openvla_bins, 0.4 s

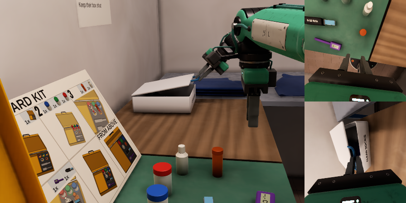R 203 -106 1305, -66 66 37, 72 69 4, 7. L 229 39 693, 5 96 27, 22 -28 94, 35. Base. Camera 1223, -6 -96 -28

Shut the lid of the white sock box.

133 160 136 128 129 126 0 128 128 128 128 128 128 80 128 128 128
